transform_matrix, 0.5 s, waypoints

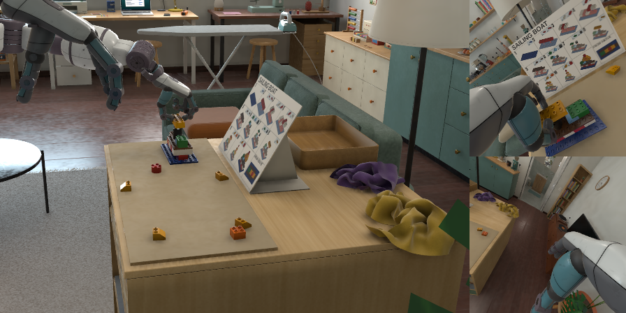R 632 -366 486, -1 0 -100, 100 0 -1, 119, tips 21 -14 152, 30 130 154, 6 130 155. L 691 686 125, 0 1 -100, -96 -29 0, 13, tips 25 -34 134, 27 -80 135, 9 -55 79. Base. Camera 909 -1314 736, -1 94 -35, 100 2 2
right matrix: -0.005 1.000 -0.009 0.632 1.000 0.005 -0.004 -0.366 -0.004 -0.009 -1.000 0.486; gripper: 0.119; thumb: 0.021 -0.014 0.152; index: 0.030 0.130 0.154; middle: 0.006 0.130 0.155
left matrix: 0.292 -0.956 0.003 0.691 -0.956 -0.292 0.006 0.686 -0.005 -0.005 -1.000 0.125; gripper: 0.013; thumb: 0.025 -0.034 0.134; index: 0.027 -0.080 0.135; middle: 0.009 -0.055 0.079
base: 0.000 0.000 0.000

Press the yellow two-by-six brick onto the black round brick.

right matrix: 0.000 1.000 0.001 0.632 1.000 0.000 0.000 -0.366 0.000 0.001 -1.000 0.486
left matrix: 0.282 -0.959 -0.043 0.691 -0.960 -0.281 -0.016 0.688 0.003 0.046 -0.999 0.116; gripper: 0.000; thumb: 0.026 -0.049 0.128; index: 0.029 -0.065 0.128
